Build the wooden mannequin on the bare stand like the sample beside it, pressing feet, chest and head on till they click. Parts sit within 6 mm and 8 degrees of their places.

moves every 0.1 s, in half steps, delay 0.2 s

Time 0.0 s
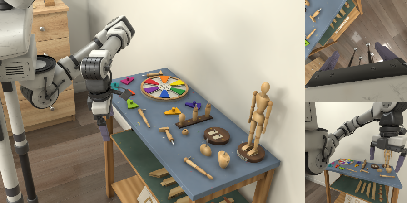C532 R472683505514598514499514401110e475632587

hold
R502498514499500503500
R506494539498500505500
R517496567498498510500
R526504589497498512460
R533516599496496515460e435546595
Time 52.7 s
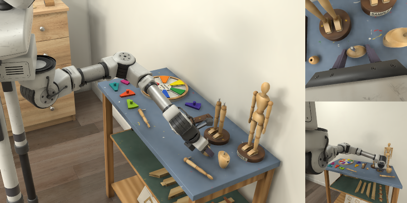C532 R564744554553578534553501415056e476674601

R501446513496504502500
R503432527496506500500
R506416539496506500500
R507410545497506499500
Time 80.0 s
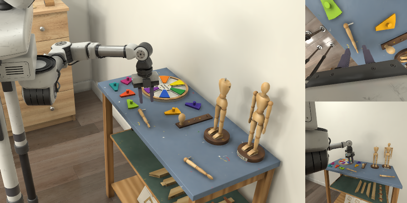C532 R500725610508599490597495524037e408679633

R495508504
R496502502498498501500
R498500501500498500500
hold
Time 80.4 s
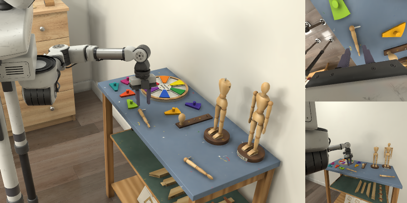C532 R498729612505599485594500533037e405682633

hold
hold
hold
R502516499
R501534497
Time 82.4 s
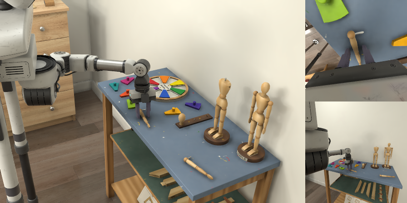C532 R498745611505599485594500534031e405690631

hold
hold
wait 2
R500482500
R500464500
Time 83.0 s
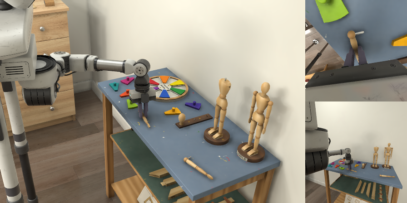C532 R498745611505599485594500534013e405690631

R501458502505506498500e503482503
R504464500511512495500
R513468499516518493500
R522466501522522490500
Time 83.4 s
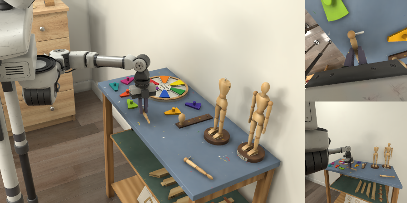C532 R498739611506599487595498531013e405687632

R532464499524526489500
R540464496525526487500
R547462492525528487500
R552460490526528489500
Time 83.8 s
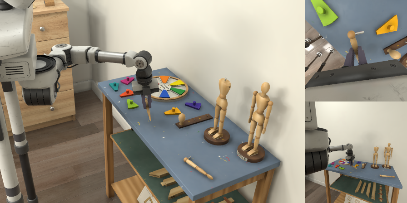C532 R503731611512599501598488514013e408681633

R554460489524526489500
R556462488524526489500
R555464491526526489500
R554464489526528489500
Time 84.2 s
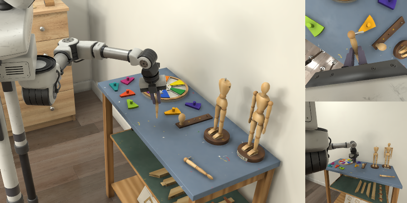C532 R514723609522596515598479492013e416674633

R552464488526528490500
R552464488526526490500
R552466488526526490500
R552466488525526491500
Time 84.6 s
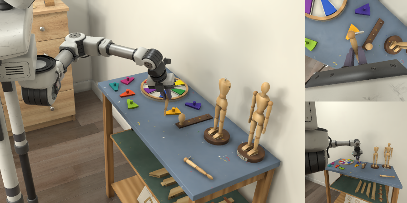C532 R526716607533590528592476468013e424667631

R553464487525526491500
R556464484526526490500
R557462481526528490500
R559462480526528490500
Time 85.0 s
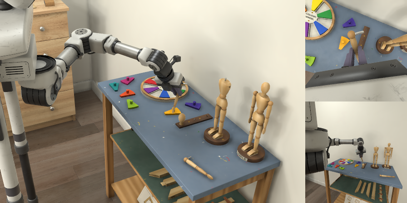C532 R537708604544582536582479447013e432662629

R561462480526526490500
R563462479525526491500
R562462477525526493500
R559464476527526492500
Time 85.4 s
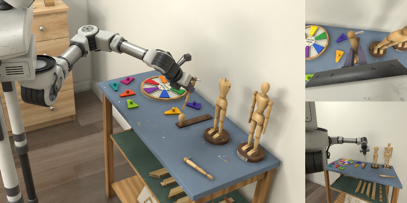C532 R550700600557571541569486429013e439657626

R552468475525524491500
R543474479521522493500
R528482485515516495500
R517490490511510495500
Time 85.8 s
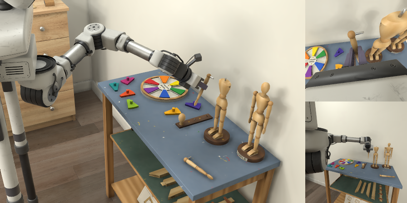C532 R561693595568561542554497416013e446653622

R508496494
R504498498502502499500
hold
R500500500
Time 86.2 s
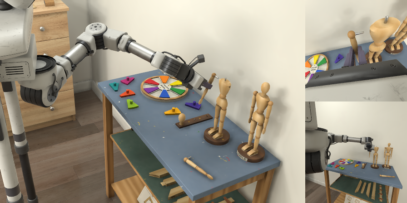C532 R565691593572556541549502413013e448652620

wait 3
R503500492
R508500483
R510500483502502499500
R507500486
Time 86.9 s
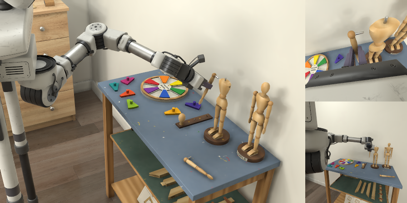C532 R565691592572556541548502412013e449652620

R507500490
R507500490
R505500491
hold
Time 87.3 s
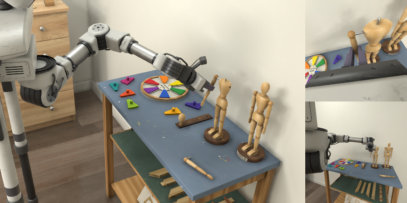C532 R567691589573555541548502412013e451652619

hold
R500500500
hold
hold
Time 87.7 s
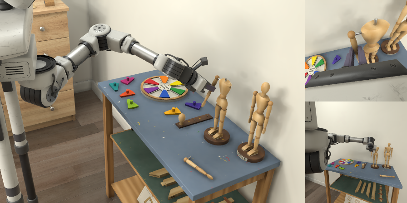C532 R568691588572556541548502412013e453652618

hold
R502500495
R505500491499500498500
R506500489
R505502491
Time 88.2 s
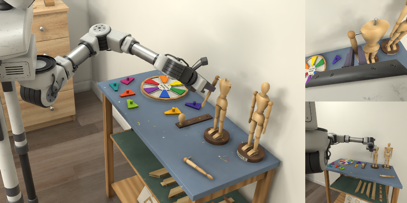C532 R568691588573556541548502412013e453652618

R503502492
R502500495
hold
hold
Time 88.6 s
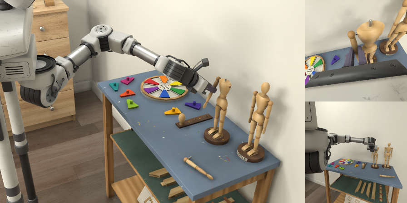C532 R569692586573555541548502412013e454653617

hold
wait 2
R500500500500498500510
R500500500500498500507
R500500500500500500500
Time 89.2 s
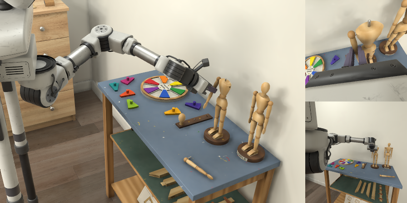C532 R569692585573555541548502412013e455653617

R500500500
hold
hold
hold
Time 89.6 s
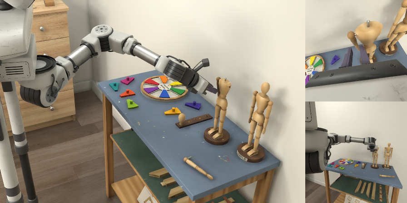C532 R569692585573555541548502412020e455652617

hold
hold
R488490492
R474480485
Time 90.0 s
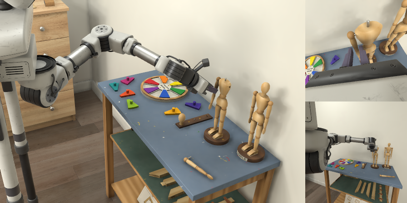C532 R569692585573555541548502412020e455653617

R466474482
R468474481
R473478484503506503500e483472501
R479484487510514507500e481472502
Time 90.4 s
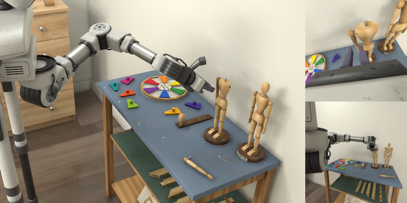C532 R564688583573555541548502412020e453650617

R481486487516522511500
R482488484521526513500
R481488482524528514500e480482504
R483490481521528513500e484504509
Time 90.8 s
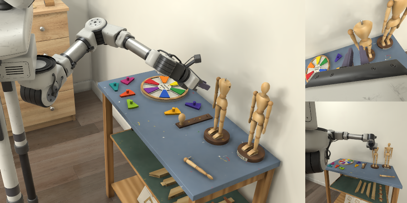C532 R559684580574556538540509409020e449645618

R486492482521530513500e484506509
R487494480523530512517e485494505
R487496480523530512500e486492504
R487496480522530510500e492512508
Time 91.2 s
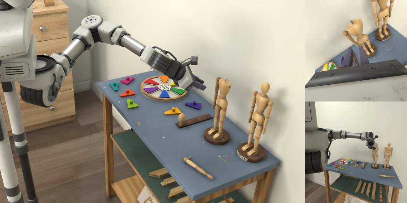C532 R556682576576557531518527405020e445644619

R488498479522530510500e492512508
R490500478524530509500
R490500478523530507500
R489500476523530507500e493502505
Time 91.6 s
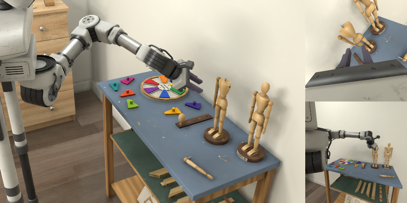C532 R553681571577559524495543410036e443644621

R491502475523530507500e500520509
R493504475523530507500e500512504
R492504473522530506500
R490502474522530506500
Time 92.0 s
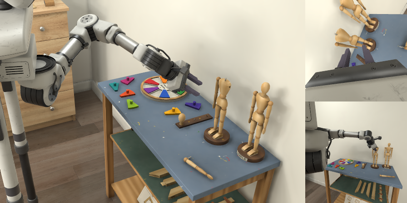C532 R551681567579560517474557422037e442644621

R490502474522530506500
R490504474524530505500e500500500
R492504471523532503500e502518505
R492504471521532504500e502514504
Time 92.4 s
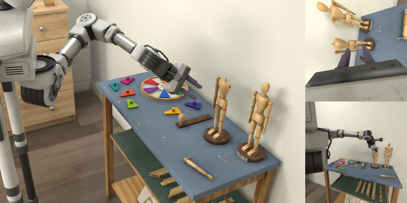C532 R549682561579561509456567440037e440642621

R492506471521530504500
R492504471523530503500
R491504469522532501500
R491506469522532501500e503508503
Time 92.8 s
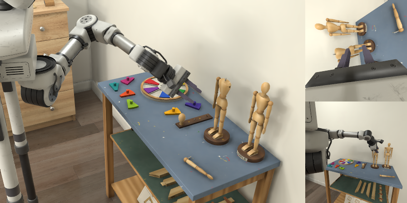C532 R547683555579562502443574464037e441644622

R492508471524532500500e509522505
R491508469523532498500e507514501
R491506469522532499500
R491506469522530499500
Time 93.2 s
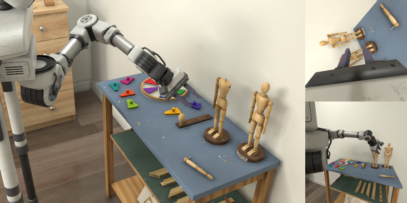C532 R545684549578563494437577491037e442645621

R491508469521530497500
R492510471521530497500
R494508476517524499500e506502499
R495506483513518499500e507510501
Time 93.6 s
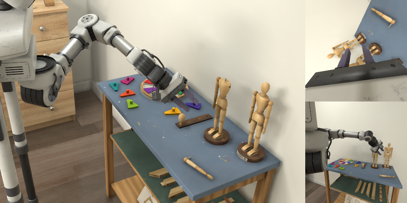C532 R543686542576563487439577518037e442643621

Re503510503
hold
R499500498500500500500
hold
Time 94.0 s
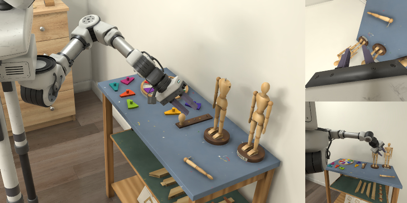C532 R542687538575564482443575533037e443644620

R500500500
hold
B501502500
B505508500
B511517500
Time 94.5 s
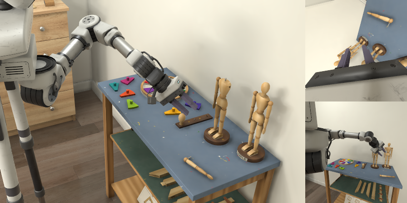C532 R542687538575564482443575533037e443644620

B517526500
B521532500
B524536500
B525537500
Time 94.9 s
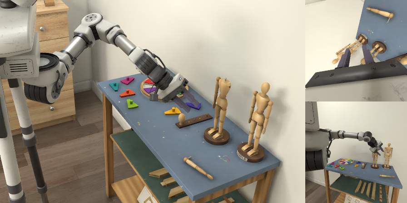C532 R545687545575564483443575533037e446644627

B524537500
B521533500
B518528500
B513520500
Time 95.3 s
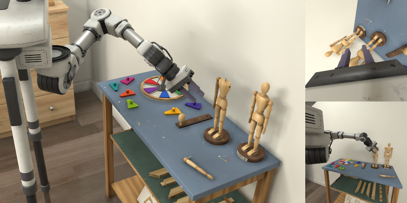C532 R552687563575564482443575533037e453644645

B507511500
hold
hold
hold
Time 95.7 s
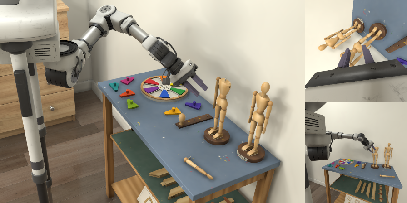C532 R555687573575564482443575533037e456644655

hold
hold
hold
R497504488506508499500
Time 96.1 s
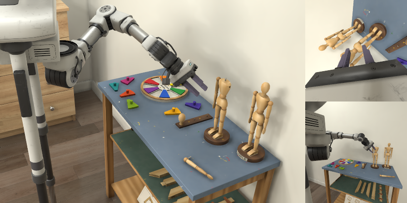C532 R555687572575564482443575533037e456644655

R496510476513516499500
R494516468516522497500
R493518464521528497500e521510493
R492518466523532497500e523526497
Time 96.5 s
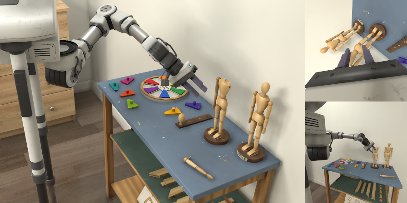C532 R555688570574565481446574540037e457643654

R493518468523532497500e518516496
R494520472522532495500
R494520472522532495500
R493520475522532495500
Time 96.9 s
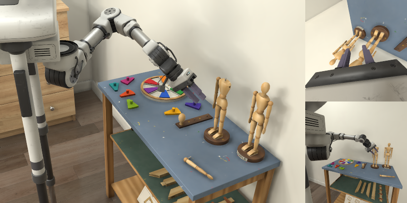C532 R553692563571566475458567561037e461646653

R494522476521532493500
R493522475521532493500
R495526474521532493500
R495526474520534491500
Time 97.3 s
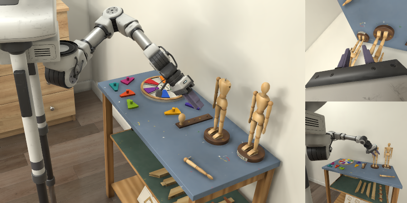C532 R552696558567567470478558579037e464644651

R493528475519534489500e514518498
R492530473517534490500e518536501
R492534473517532490500e519528498
R495534474517532490500e518512492
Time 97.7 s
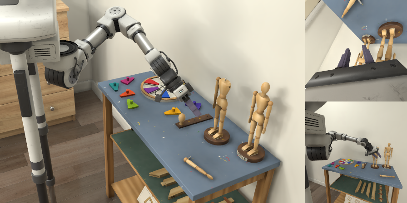C532 R551702552564568464502546589037e467645649

R492534473517534488500e516504491
R492538473516534486500e517506488
R492540473516532486500
R494542472516532486500
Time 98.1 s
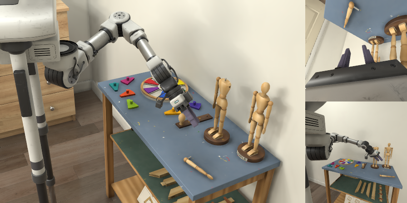C532 R549709546559568457527533590037e470649648

R495542474515532485500
R494544472514532483500
R494548472514532483500
R494548472513532485500
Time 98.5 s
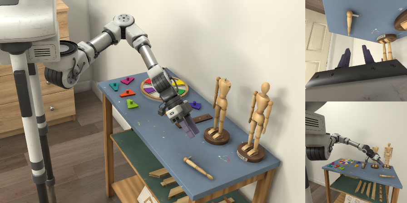C532 R548718540556567451551519584037e475650645

R495544474511528486500
R496532480508520488500
R497522488504512494500
R499512494503506497500
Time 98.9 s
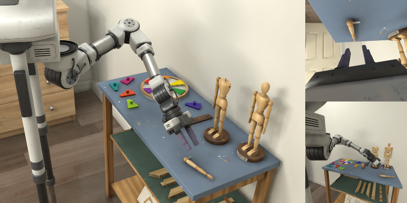C532 R546727534551566445570504571037e480654642

hold
R500502500
hold
hold
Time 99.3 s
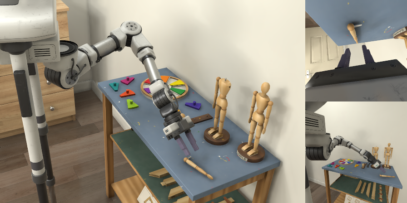C532 R546731533551565444574500567037e481657641

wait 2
R506520493
R511538486
R516550482
R517548484
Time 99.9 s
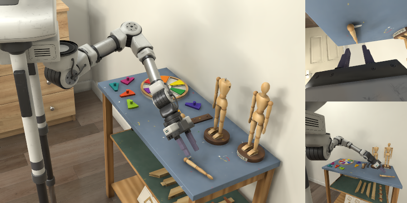C532 R546732532551565444574500567037e482658641

R513540485
R509532490
R505518496
R501506497
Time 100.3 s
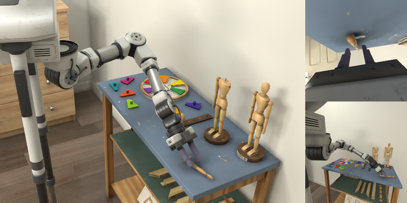C532 R550742529550565444574500567037e486668638

hold
R500500500500500500464
hold
hold
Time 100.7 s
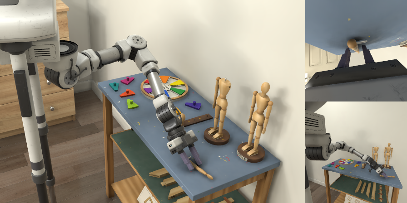C532 R550744528551565444574500567037e487671638

hold
hold
hold
hold
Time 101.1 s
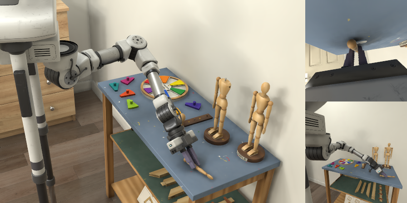C532 R550744528551565444574500567013e487671638

hold
R500480500
R500460500
R500450500500494500500
R501448502501484502500
R504434505502474504500
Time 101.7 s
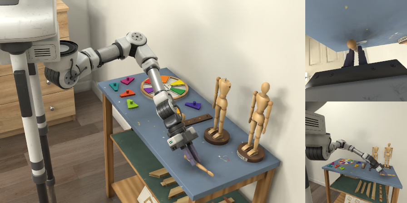C532 R550739528551566444574500567013e487667638

R505420507500466504500
R506408508500462504500
R507404512501462506500
R509402516501462506500
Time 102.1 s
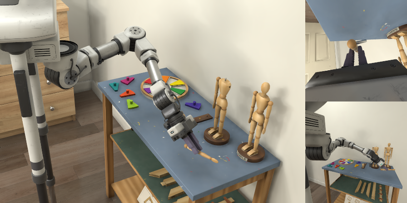C532 R551724529559567456559502581013e486660637

R514402522501462506500
R522404530501462506500e497454484
R528408538500462509500e500476489
R535416550500462509500e499482492
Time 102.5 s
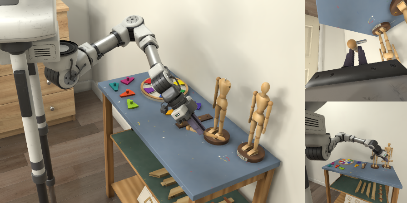C532 R554703533566570474534503594013e486647633

R543422558500462509500e504496494
R551430565500464509500e506500493
R558438571500464511500
R563444573500464511500
